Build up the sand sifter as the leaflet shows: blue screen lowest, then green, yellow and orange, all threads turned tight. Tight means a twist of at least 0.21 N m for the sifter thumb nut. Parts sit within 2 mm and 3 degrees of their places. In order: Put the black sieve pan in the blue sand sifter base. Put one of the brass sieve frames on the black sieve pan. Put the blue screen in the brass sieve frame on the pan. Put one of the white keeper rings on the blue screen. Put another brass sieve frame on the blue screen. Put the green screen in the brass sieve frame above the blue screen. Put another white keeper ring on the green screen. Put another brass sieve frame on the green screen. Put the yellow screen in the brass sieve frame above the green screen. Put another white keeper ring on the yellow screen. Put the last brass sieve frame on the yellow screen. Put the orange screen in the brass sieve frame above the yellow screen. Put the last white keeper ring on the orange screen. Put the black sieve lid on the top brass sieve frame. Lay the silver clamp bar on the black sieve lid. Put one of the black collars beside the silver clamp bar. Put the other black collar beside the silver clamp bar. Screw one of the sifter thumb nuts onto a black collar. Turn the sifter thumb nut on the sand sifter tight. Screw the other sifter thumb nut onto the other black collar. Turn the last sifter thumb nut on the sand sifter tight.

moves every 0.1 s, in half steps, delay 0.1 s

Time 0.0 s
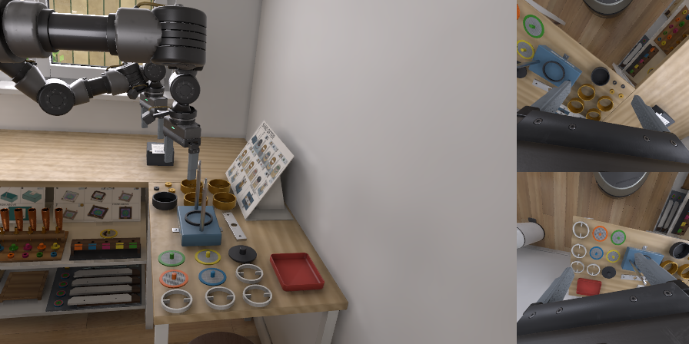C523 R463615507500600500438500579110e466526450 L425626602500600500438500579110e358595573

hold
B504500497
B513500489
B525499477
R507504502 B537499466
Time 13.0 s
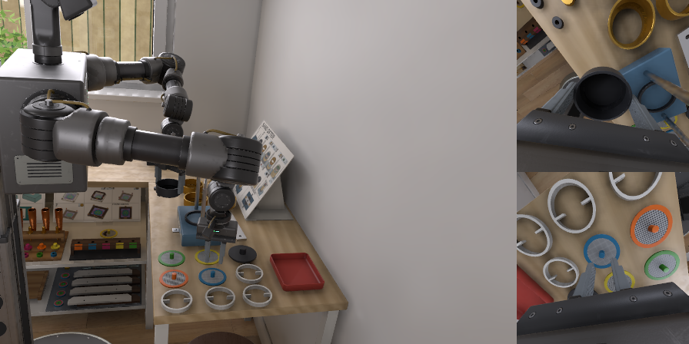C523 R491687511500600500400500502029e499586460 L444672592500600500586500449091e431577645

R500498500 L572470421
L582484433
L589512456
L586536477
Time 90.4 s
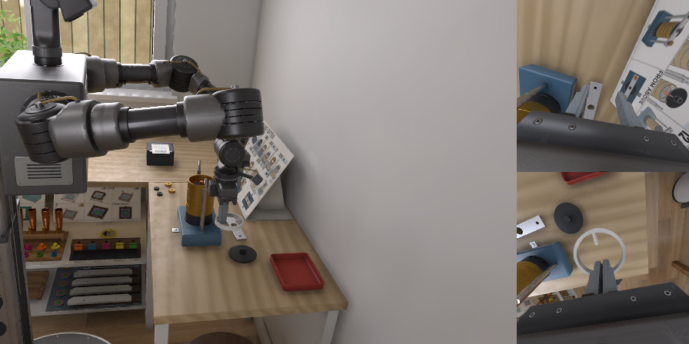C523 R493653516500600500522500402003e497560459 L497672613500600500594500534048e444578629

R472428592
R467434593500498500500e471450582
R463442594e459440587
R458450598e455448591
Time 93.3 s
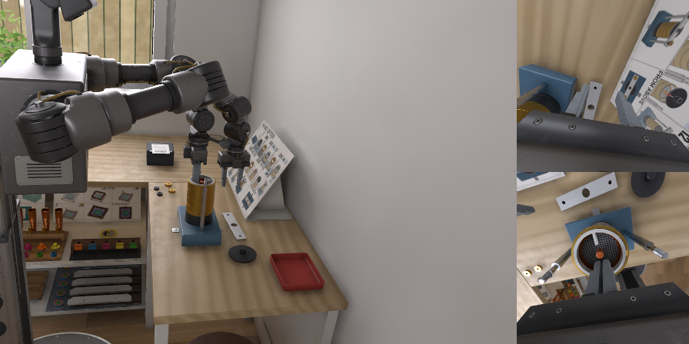C523 R468654572500600500523500403003e475559515 L497672613500600500594500534048e444577629

R500512497
R501510499
R500506500
hold
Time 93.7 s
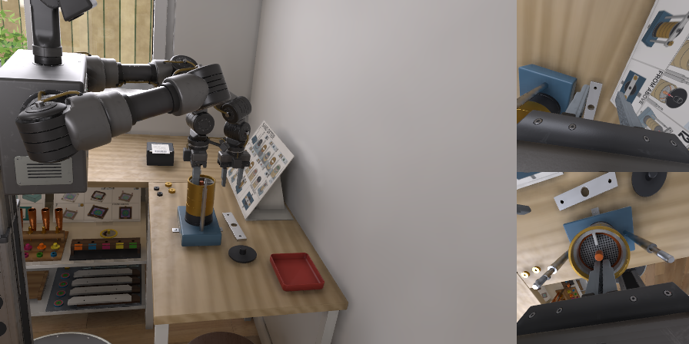C523 R468656572500600500523500403003e475561516 L497672613500600500594500534048e444577629

R500502500
R500502500
hold
hold
R500502500500500500510
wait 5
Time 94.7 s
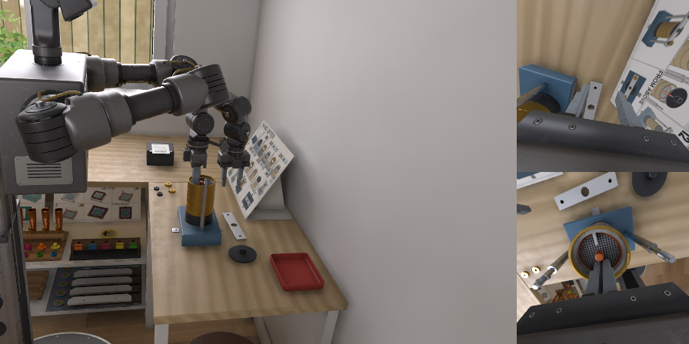C523 R468656572500600500523500403004e475561516 L497672613500600500594500534048e444577629

hold
hold
R500490500
R500472500
R510454496
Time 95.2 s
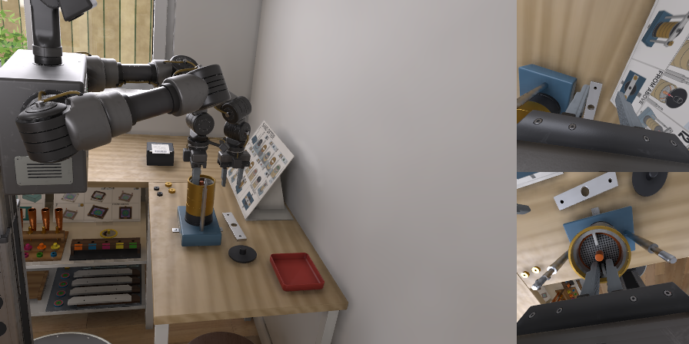C523 R468656572500600500523500403013e475561516 L497672613500600500594500534048e444577629

R527442492
R554450482500498500500
R583472470
R602500458500496500500
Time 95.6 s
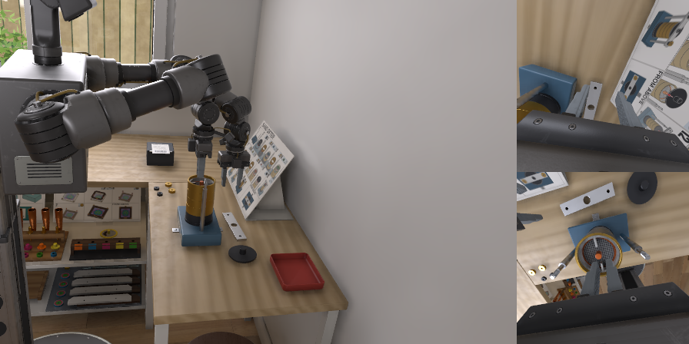C523 R473646570500600500523500403013e476555512 L497672613500600500594500534048e444577629

R604524451500494500500
R595546448500494500500
R584560444500494500500
R576572444500494500525
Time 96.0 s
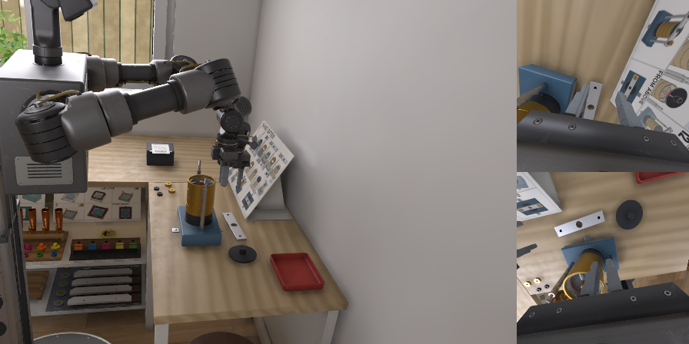C523 R493649561500600500527500404013e482557504 L497672613500600500594500534048e444577629

R567580443500494500500
R556588445501494499500
R546594446501494499500
R537596451
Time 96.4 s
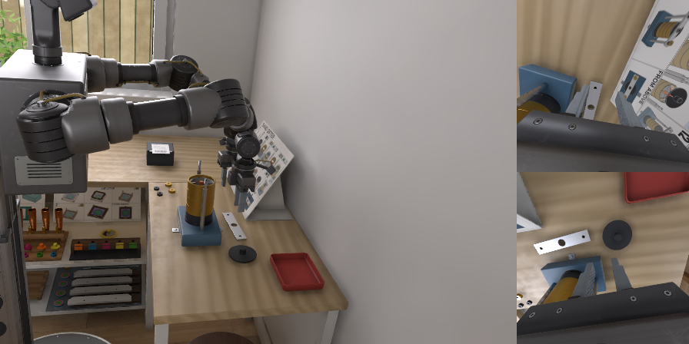C523 R507665550499600500531500405038e488567497 L497672613500600500594500534048e444577629

R527592461
R517576474
R508552485499500499500e500546494
R503528495e500530500
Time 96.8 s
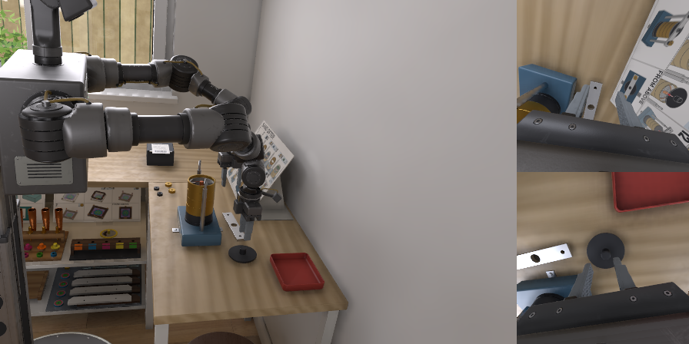C523 R512683542499600500532501405038e491580494 L497672613500600500594500534048e444577629

R499512499
hold
hold
hold
